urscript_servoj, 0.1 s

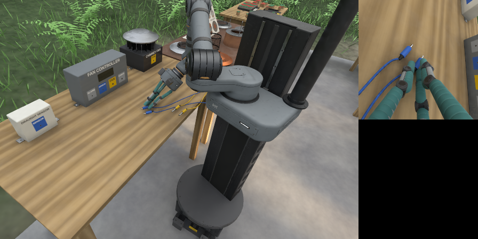R joints 34 95 59 124 -99 -53 100, 221 -359 840, 72 -17 -68, 66 -15 73, 15. Torso joints 781. Base. Camera 701 308 1477, -55 -51 -66, -73 68 8
servoj([0.5927, 1.6619, 1.0335, 2.1679, -1.7236, -0.9335, 1.7378])
rq_move(225)
set_torso([0.781])
set_base([0.000, 0.000, 0.0000])

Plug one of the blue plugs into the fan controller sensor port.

servoj([0.5872, 1.6662, 1.0245, 2.1772, -1.7165, -0.9330, 1.7359])
rq_move(255)
